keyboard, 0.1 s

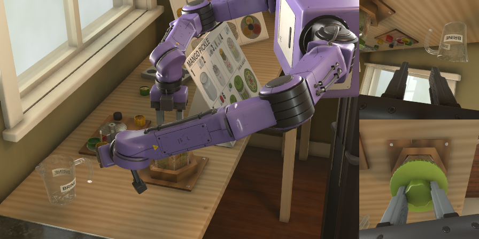R -46 806 1414, 0 100 1, 99 0 -16, 41. L -191 767 1225, -36 53 77, -90 1 -43, 38. Base. Camera 944, -1 48 88, 100 3 0

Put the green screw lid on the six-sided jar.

R> x10
